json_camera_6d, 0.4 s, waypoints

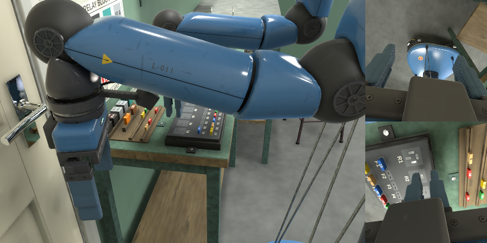R -22 -27 850, 4 86 50, -98 -7 20, 16. L -126 93 472, 4 86 51, -5 -51 86, 94. Base. Camera 1303, -4 -86 -51
{"right": {"position": [-0.022, -0.027, 0.850], "rotation": [-0.208, 0.502, -0.839, -0.977, -0.068, 0.202], "gripper": 0.016}, "left": {"position": [-0.126, 0.093, 0.472], "rotation": [-0.998, 0.064, -0.024, -0.053, -0.506, 0.861], "gripper": 0.094}, "base": [0.000, 0.000, 0.000]}

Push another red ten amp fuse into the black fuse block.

{"right": {"position": [-0.088, -0.025, 0.902], "rotation": [-0.217, 0.502, -0.837, -0.975, -0.076, 0.208], "gripper": 0.016}, "left": {"position": [-0.126, 0.093, 0.472], "rotation": [-0.998, 0.064, -0.024, -0.053, -0.506, 0.861], "gripper": 0.094}, "base": [0.000, 0.000, 0.000]}
